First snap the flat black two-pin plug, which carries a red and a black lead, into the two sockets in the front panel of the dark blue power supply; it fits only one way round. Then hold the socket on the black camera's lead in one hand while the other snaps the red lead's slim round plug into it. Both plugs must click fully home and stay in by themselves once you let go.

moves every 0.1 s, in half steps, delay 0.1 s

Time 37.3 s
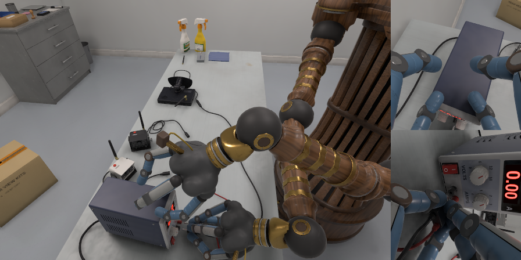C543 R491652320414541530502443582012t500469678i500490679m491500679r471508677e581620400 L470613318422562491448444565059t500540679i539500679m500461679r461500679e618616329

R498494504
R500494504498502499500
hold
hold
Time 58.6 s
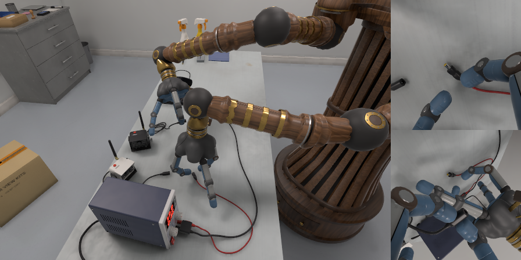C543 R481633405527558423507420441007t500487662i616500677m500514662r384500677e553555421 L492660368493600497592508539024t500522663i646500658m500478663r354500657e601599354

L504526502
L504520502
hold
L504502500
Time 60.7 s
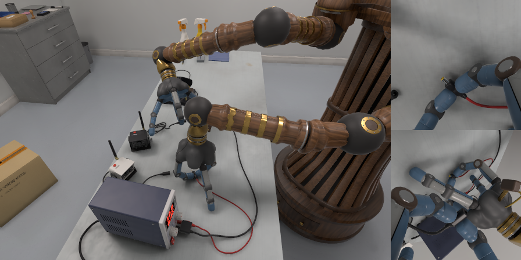C543 R481633405527558423507420441006t500488661i616500677m500513662r384500677e553555421 L492660368492600497592508539006t500512661i632500668m500487662r368500668e601599354

L507420499507494499500i492500505r508500505
L512438498518484494500i492500505r508500505e493458512
L515462496524480491500t500490492i491500505r509500505
L516478494524478491500i491500504r509500504
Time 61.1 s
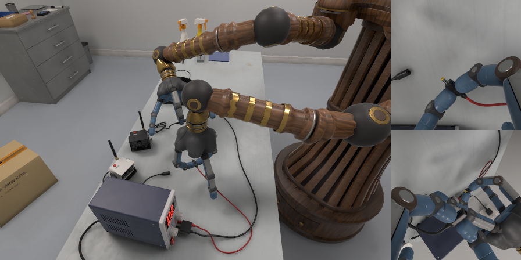C543 R481633405527558423507419441006t500488661i616500677m500513662r384500677e553555421 L493646368496600507587500549006t500512661i622500674m500487662r378500674e600591354

L517492496525476491500
L517492496525476491500
L518492494525478491500
L518492494525478491500
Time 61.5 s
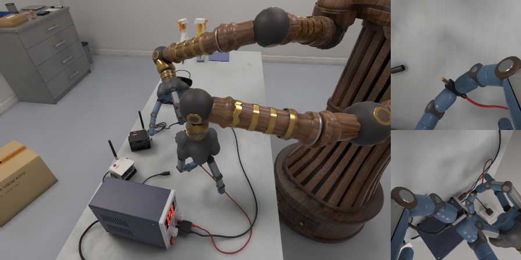C543 R481633405527558423507420441006t500488661i616500677m500513662r384500677e553555421 L496644367500597526577484562006t500512661i616500676m500487662r384500676e600591352

L519492495525476491500
L519490495524476491500
L519490497525478491500
L519492497525478491500
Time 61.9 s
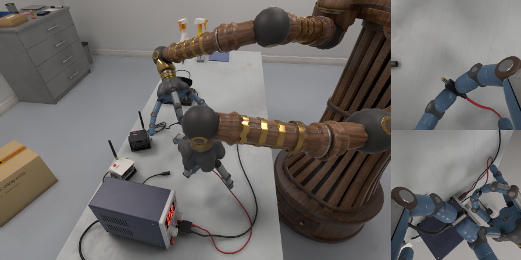C543 R481633405527558423507419441006t500488661i616500677m500513662r384500677e553555421 L499642367500590544563466570006t500512661i616500676m500487662r384500676e603594348

L519494497525478491500
L518494499525478491500
L515498500525476491500
L512500503525476491500
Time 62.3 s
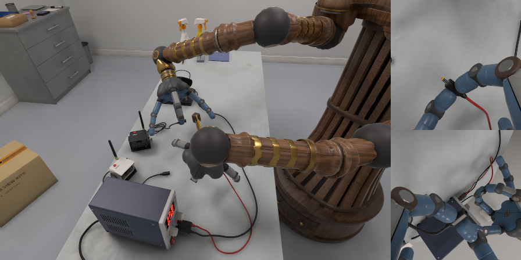C543 R481633405527558423507420441006t500488661i616500677m500513662r384500677e553555421 L502641367496580560547449572006t500512661i616500676m500487662r384500676e607602341

L511502505527478492500t500489492i499500501m500516488r501500501
R503498497 L510502507527478492500
R508504477497494503500 L510502507525478491500
R515510450492488503500 L510502507525478491500e522542485
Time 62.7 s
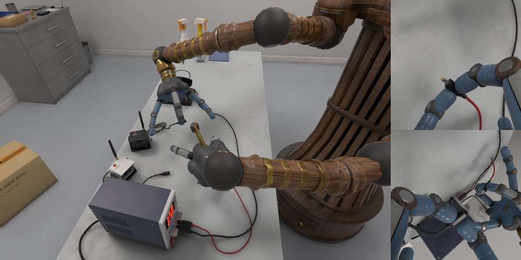C543 R482633403528558423509419442006t500488661i616500677m500513662r384500677e553555421 L503641369489567573530432567006t500512661i615500677m500487662r385500677e612613337

R517514435488484503500 L509502504525476491500e527546483
R515512435487484505500 L509502504527476492500e528552486
R514512436489484504500 L510502507527478492500
R517512435489484504500e495528496 L509502508525478491500
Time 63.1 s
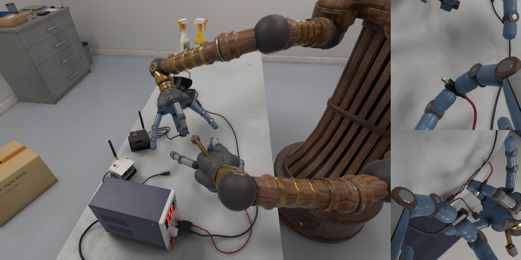C543 R486637387538551423519414452006t500488661i616500677m500513662r384500677e554560418 L504642371478551583511417555006t500512661i615500677m500487662r385500677e619625333

R519514436489486504500e498526495 L509502508525476493500
R521512437489490504500e499526491 L509502508527476494500
R524514439492494503500e506524485 L510502507527478492500
R526514444497496501500e512518483 L509502508527478492500
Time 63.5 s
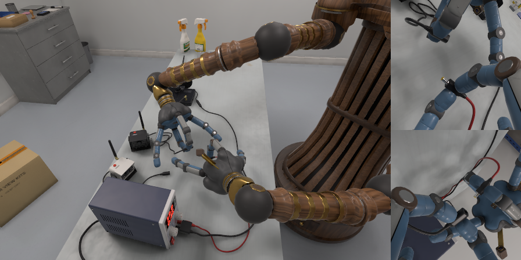C543 R489640374542547423524412459006t500488661i616500677m500513662r384500677e555564416 L505642372467539586498409540006t500512661i615500677m500487662r385500677e628640332

R527512453e513510484 L508504506525476491500
R520506463e511512485 L509504508525478493500
R516504472e507514488 L506500507517486496500
R513504480e505508493
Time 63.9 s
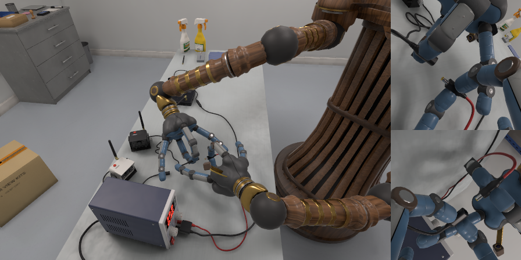C543 R494642365543547423524412459006t500488661i616500677m500513662r384500677e559565412 L506642374455526585488404524006t500512661i615500677m500487662r385500677e636652335

R509502489 L497498497t500490492m500518486
L494500498502500501500
L494498498
L496498498
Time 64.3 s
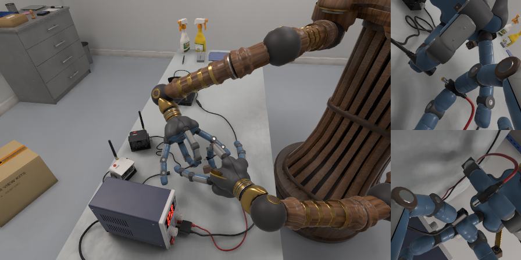C543 R495643363543547423524412459006t500488661i616500677m500513662r384500677e560565411 L505642373455525586488403522006t500512661i615500677m500487662r385500677e635651335

hold
L502498501
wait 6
R501496503 L499498497
L493498495
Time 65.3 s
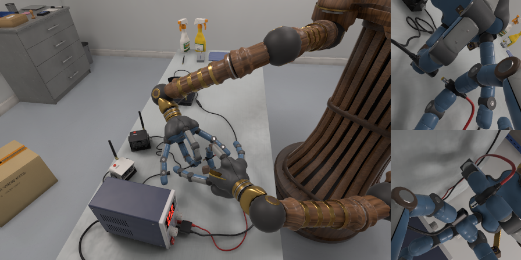C543 R495643364543547423524412459006t500488661i616500677m500513662r384500677e560565411 L504642373455525586488403522006t500512661i615500677m500487662r385500677e635650335

R502498501 L493496495
L494498498498500499500
L498498499
hold
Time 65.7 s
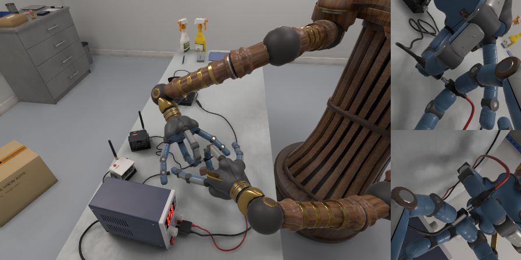C543 R495643364543547423524412459006t500488661i616500677m500513662r384500677e560565411 L502642371455526586488403523006t500512661i615500677m500487662r385500677e633648335

hold
hold
L500498500
L498498499
L498496499
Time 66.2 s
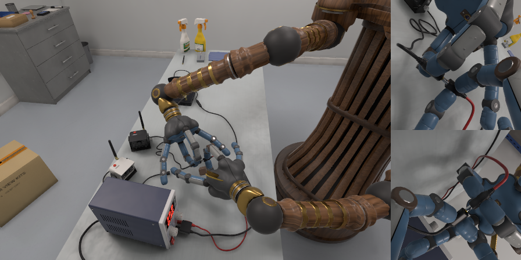C543 R495643364543547423524412459006t500488661i616500677m500513662r384500677e560565411 L502642371455526585488403523006t500512661i615500677m500487662r385500677e633648335

L499496497
R504498502 L499498497
hold
hold
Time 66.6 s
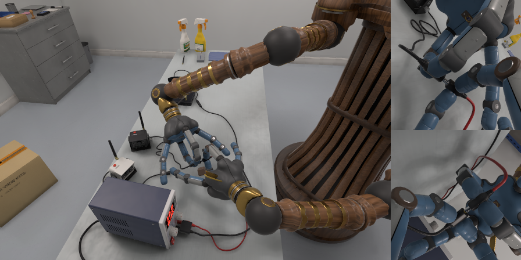C543 R494643364543547423524412459006t500488661i616500677m500513662r384500677e560565411 L502642371455526586488403523006t500512661i615500677m499487662r385500677e632648335

hold
L504498502
L507498503
L507498503
hold
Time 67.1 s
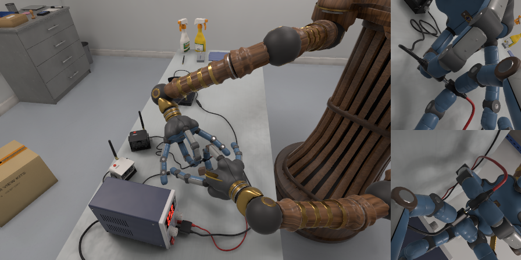C543 R495643364543547423524412459006t500488661i616500677m500513662r384500677e560565411 L502642371455526585488403523006t500512661i615500677m500487662r385500677e633648335

hold
L500498500
hold
L498496499
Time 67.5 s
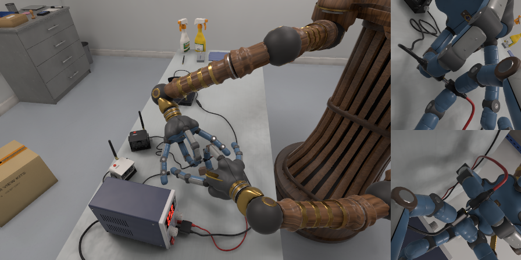C543 R495643364543547423524412459006t500488661i616500677m500513662r384500677e560565411 L502642371455526585488403523006t500512661i615500677m500487662r385500677e633648335

L496496498
hold
hold
L503498499
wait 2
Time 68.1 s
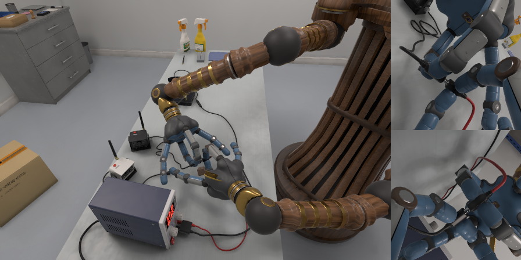C543 R495643364543547423524412459006t500488661i616500677m500513662r384500677e560565411 L501642371455526585488403523006t500512661i615500677m500487662r385500677e632647335

L498498499
L494498498
L495498496
L493498495
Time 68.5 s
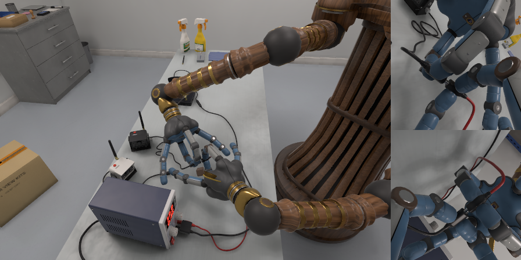C543 R494643364543547423524412459006t500488661i616500677m499513662r384500677e560565411 L501642371455526586488403523006t500512661i615500677m499487662r385500677e631647335

L493498495
L493498495
L492498494
L492498494
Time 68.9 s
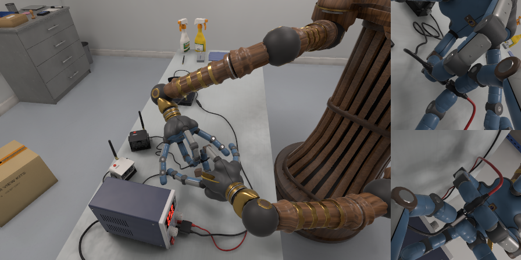C543 R494643364543547423524412459006t500488662i616500677m498513662r384500677e559565411 L499642370455526586488403523006t500512661i615500677m498487662r385500677e630645335

L493498495m503518486
L494498498
hold
hold
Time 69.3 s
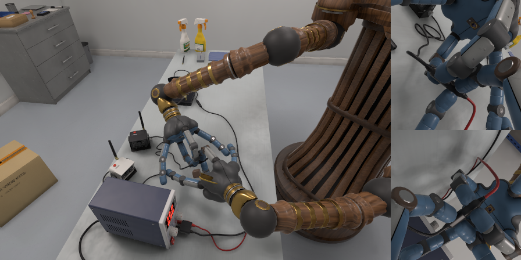C543 R494643364542547423524412459006t500488662i616500677m497513662r384500677e559565411 L498642369455526586488403523006t500512661i615500677m499487662r385500677e629644335

Rm504483487 L503498499
L507498503
L513498506
L515498506
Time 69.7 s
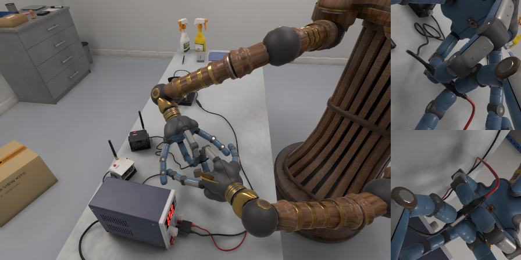C543 R495643364543547423524412459006t500488661i616500677m499513662r384500677e560565411 L500642370455526585488403523006t500512661i615500677m500487662r385500677e631646335

hold
R500498500499500502500 L505498504
L505498504
hold
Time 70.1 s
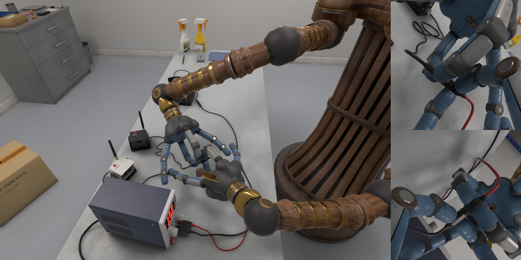C543 R495643364543547423524412459006t500488661i616500677m500513662r384500677e560564411 L500642370455526585488403523006t500512661i615500677m501487662r385500677e631647335

hold
L502496501t500495496m500510493
L500496500t500499500m500501500
Lt500501500m500499500
Lt500502500m500499500
